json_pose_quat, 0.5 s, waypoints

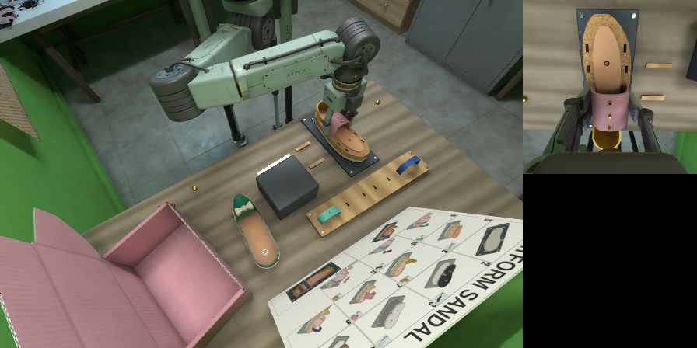R 537 155 865, -1 0 -100, 28 -96 0, 53. Base. Camera 945 -100 1441, -48 2 -88, 24 96 -11
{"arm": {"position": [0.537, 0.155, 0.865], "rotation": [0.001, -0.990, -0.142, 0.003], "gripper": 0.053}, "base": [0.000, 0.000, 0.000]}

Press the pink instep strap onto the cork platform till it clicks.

{"arm": {"position": [0.536, 0.155, 0.856], "rotation": [0.000, -0.990, -0.139, -0.001], "gripper": 0.042}, "base": [-0.001, 0.000, 0.000]}
